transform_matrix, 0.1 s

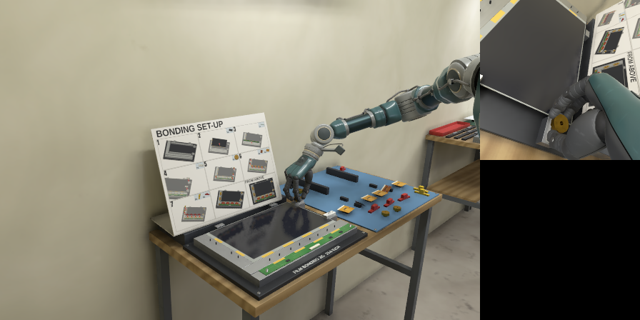R 430 -407 54, -1 1 -100, 85 52 -1, 18, tips 14 29 123, 24 57 124, 0 68 125, -10 43 56, -22 42 51. Base. Camera 693 797 565, -5 -95 -30, -100 5 1
matrix: -0.521 0.853 -0.012 0.430 0.853 0.521 0.010 -0.407 0.015 -0.005 -1.000 0.054; gripper: 0.018; thumb: 0.014 0.029 0.123; index: 0.024 0.057 0.124; middle: 0.000 0.068 0.125; ring: -0.010 0.043 0.056; little: -0.022 0.042 0.051
base: 0.000 0.000 0.000

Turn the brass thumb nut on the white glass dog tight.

matrix: -0.515 0.857 -0.006 0.435 0.857 0.515 0.004 -0.412 0.006 -0.003 -1.000 0.055; gripper: 0.038; thumb: 0.014 0.022 0.124; index: 0.024 0.076 0.125; middle: 0.004 0.076 0.125; ring: -0.010 0.040 0.061; little: -0.022 0.040 0.056
